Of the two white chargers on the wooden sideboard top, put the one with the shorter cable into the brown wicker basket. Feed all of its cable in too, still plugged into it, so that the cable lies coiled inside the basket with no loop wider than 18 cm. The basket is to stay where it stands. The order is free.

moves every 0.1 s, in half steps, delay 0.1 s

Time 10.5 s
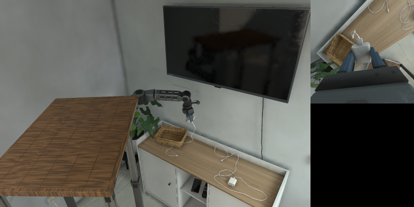C530 R548761631515598513540506409047e450706637

R514426513506474478500e490474503
R514432508504472479500e493476500
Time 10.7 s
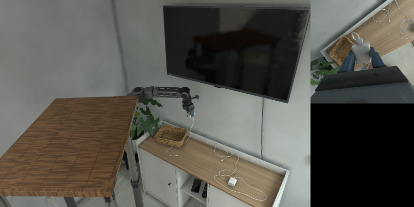C530 R551752634522596519550506413047e449701637

R514436504504472479500
R514436501504472479500
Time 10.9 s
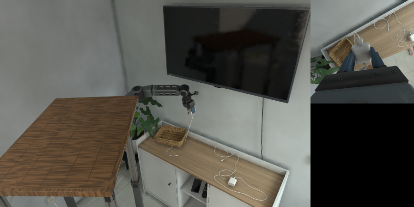C530 R552746635527594523559503419047e448699637

R514436501504474479500
R515434498501476478500
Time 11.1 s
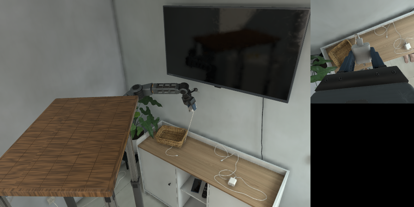C530 R554739635531591527567499426047e448695637

R514436496501476478500
R512436497501476478500
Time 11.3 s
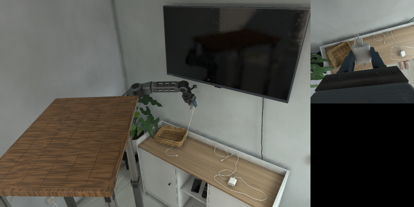C530 R556733635535588531573494432047e447692636

R513436495500476477500
R513434495500478477500
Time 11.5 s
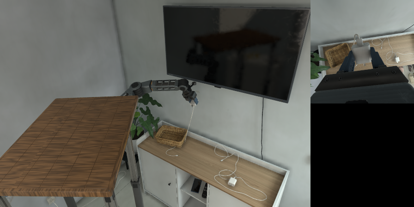C530 R557726635539585535579488439047e447689634

R513434495499478478500
R513436495499480478500e504488491
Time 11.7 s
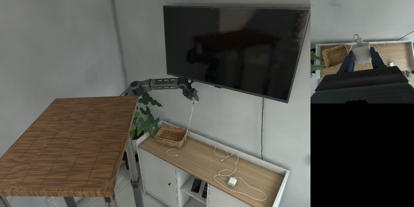C530 R559720635543582538582481447047e447687633

R512436493499480478500e509500492
R513436495499480478500e508498491
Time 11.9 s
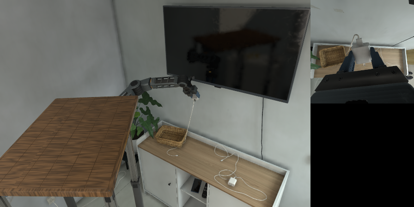C530 R561713635547578541584474453047e447685632

R511436496498480476500
R511434496498482476500
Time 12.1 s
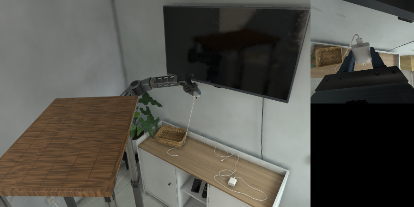C530 R562707634550575544585466460047e449685631

R511436496499484478500e512500488
R511434496498484476500e515504489
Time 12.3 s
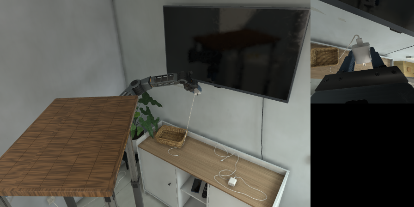C530 R564700634553571546585458467047e449683630

R510436497496484477500e508492486
R506430494498484476500e505484485
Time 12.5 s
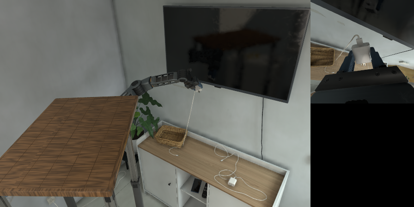C530 R566694634556567549583451473047e450684628

R499422491498484473500e506492490
R484410484499486470500e498496501
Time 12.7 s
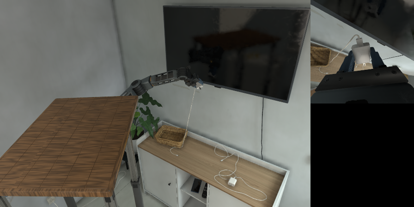C530 R567687634559563551579443478047e451682627

R470400476501486469500e491494505
R459396473500486468500e482480506
